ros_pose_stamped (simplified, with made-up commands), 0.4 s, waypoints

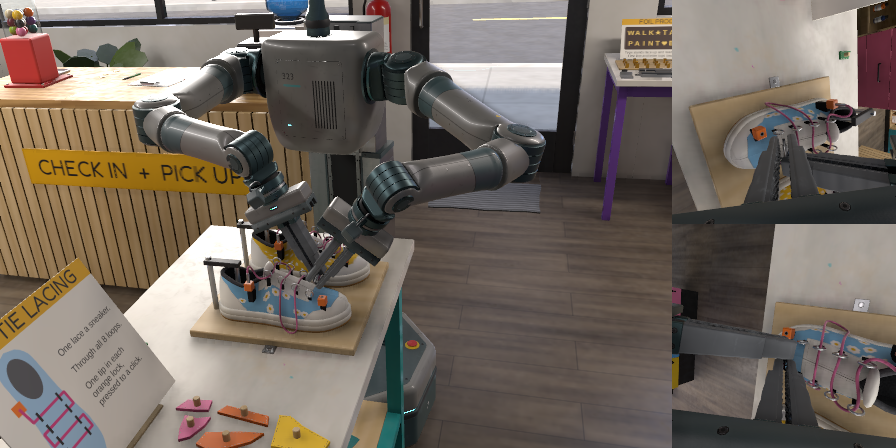R 625 236 948, -6 44 -90, 13 -89 -44, 5. L 654 249 946, -1 -60 -80, 12 -79 60, 12. Base. Camera 1606 740 1574, -82 -38 -43, -40 92 -6
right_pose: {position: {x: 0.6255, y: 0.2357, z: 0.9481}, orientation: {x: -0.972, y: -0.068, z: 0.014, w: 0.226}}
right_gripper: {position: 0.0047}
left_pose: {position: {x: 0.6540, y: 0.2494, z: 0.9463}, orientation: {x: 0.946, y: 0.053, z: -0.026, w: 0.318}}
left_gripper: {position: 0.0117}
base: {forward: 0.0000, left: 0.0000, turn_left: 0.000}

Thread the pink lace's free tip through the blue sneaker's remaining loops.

right_pose: {position: {x: 0.6237, y: 0.2265, z: 0.9463}, orientation: {x: -0.970, y: -0.061, z: 0.089, w: 0.217}}
right_gripper: {position: 0.0000}
left_pose: {position: {x: 0.6684, y: 0.2553, z: 0.9507}, orientation: {x: 0.946, y: 0.056, z: -0.020, w: 0.318}}
